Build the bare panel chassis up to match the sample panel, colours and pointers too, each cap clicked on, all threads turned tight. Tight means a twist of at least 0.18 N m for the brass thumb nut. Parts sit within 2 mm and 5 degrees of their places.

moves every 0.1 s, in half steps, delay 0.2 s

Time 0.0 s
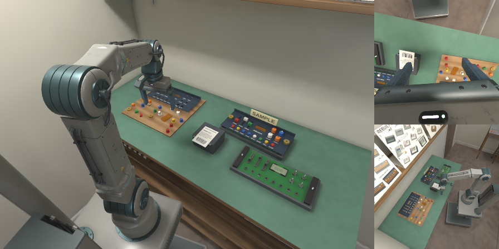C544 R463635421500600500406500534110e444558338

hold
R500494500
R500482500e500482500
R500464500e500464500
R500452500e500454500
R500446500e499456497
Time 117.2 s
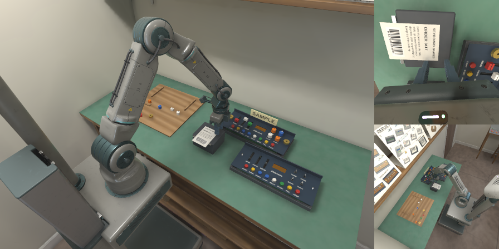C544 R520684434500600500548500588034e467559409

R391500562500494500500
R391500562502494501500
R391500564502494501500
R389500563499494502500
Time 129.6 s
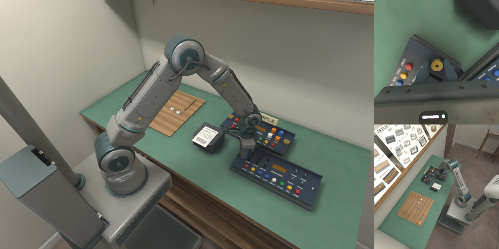C544 R549694403500600500475500597031e493569392

R498500499502386501500
R500500500502386501500
R500500500500386500500
R500500500500386500500
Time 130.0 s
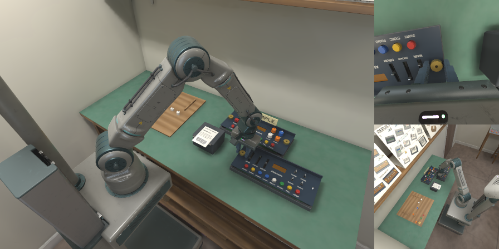C544 R550694403500600500411500546031e496568383

R499500502502386501500
R500500500502388501500
R500500500501388498500
R500500500501386498500
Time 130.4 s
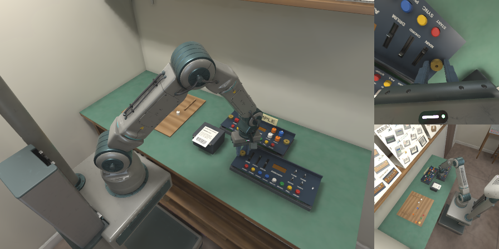C544 R550694403500600500406500465031e499569375

R500498500502386501500
R500498500502386501500
R500500500503386499500
R499500502501386498500
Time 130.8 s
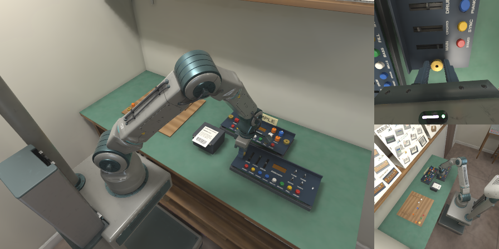C544 R550693402500600500463500407031e502571366

R500500500500386500500
R500500500500404500469
R500500500502448501500
R499500502502484501500
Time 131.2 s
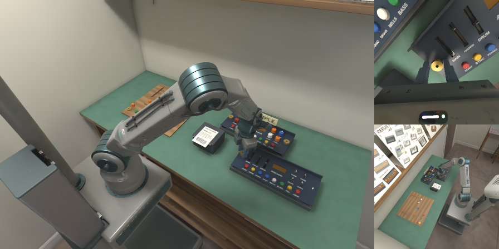C544 R550693402500600499540499409024e504575358

hold
R497500501500518500500
R497500501500562500500
R497502501500598500500
